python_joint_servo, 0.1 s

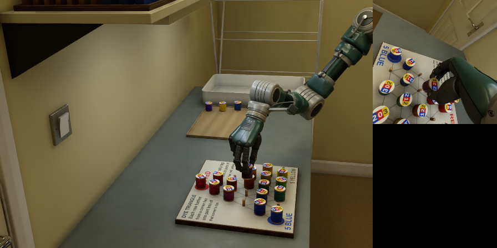R joints 36 19 -11 83 23 -75 2, 675 -209 116, 5 0 -100, 99 12 5, 24, tips 15 27 124, 24 66 125, 7 67 125, -10 43 56, -22 42 51. Torso joints 791. Base. Camera 1589 512 708, -64 -68 -37, -72 69 -4
arm.servo_j([0.623, 0.335, -0.199, 1.443, 0.399, -1.302, 0.029])
arm.gripper.move(0.024)
arm.move_thumb(0.015, 0.027, 0.124)
arm.move_index(0.024, 0.066, 0.125)
arm.move_middle(0.007, 0.067, 0.125)
arm.move_ring(-0.010, 0.043, 0.056)
arm.move_little(-0.022, 0.042, 0.051)
torso.move(0.791)
base.move(0.000, 0.000, 0.000)

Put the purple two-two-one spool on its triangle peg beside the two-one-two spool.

arm.gripper.move(0.010)
arm.move_thumb(0.015, 0.042, 0.121)
arm.move_index(0.023, 0.059, 0.123)
arm.move_middle(0.006, 0.060, 0.123)
arm.move_ring(-0.010, 0.043, 0.055)
arm.move_little(-0.021, 0.041, 0.051)
